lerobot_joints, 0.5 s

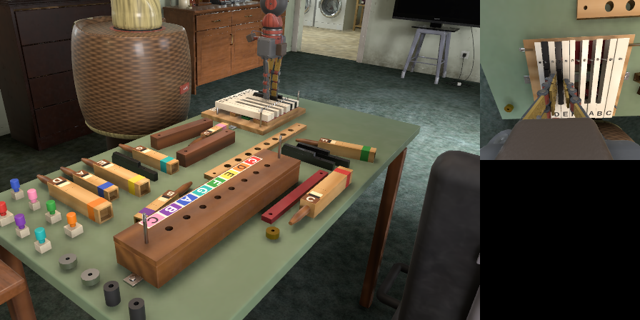R joints -6 11 52 95 1 21 20, 485 51 71, 1 1 -100, -27 -96 -1, 15. Torso joints 265. Base. Camera 853 -1209 468, -31 84 -44, 93 36 3
{"j1.pos": -6.0, "j2.pos": 11.1, "j3.pos": 52.0, "j4.pos": 95.4, "j5.pos": 1.4, "j6.pos": 20.8, "j7.pos": 20.2, "grip.pos": 11, "t1.pos": 265.2, "forward.pos": 0.0, "left.pos": 0.0, "turn_left.pos": 0.0}

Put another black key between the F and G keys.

{"j1.pos": -6.0, "j2.pos": 10.7, "j3.pos": 51.8, "j4.pos": 95.6, "j5.pos": 1.4, "j6.pos": 21.2, "j7.pos": 20.3, "grip.pos": 12, "t1.pos": 265.2, "forward.pos": 0.1, "left.pos": 0.0, "turn_left.pos": 0.0}
